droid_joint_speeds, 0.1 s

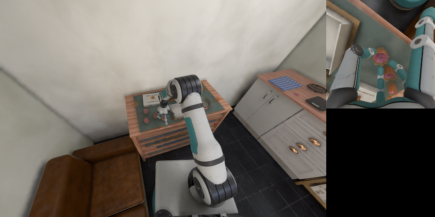R joints -16 51 92 0 37 -68, 615 160 67, 0 0 -100, 11 99 0, 44, tips 0 -30 146, 110 -35 132, 18 24 147, -18 24 147, -110 -35 132. Torso joints 838. Base. Camera 20 186 899, 64 -2 -77, -3 -100 0

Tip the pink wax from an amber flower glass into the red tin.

[0.00, 0.03, -0.01, 0.00, -0.02, 0.00, 0.85, 0.000, -0.047, -0.010, 0.000, 0.000, 0.000, 0.029, 0.033, -0.009, -0.029, 0.033, -0.009, 0.000, 0.000, 0.000, 0.000, 0.000, 0.000, 0.00]
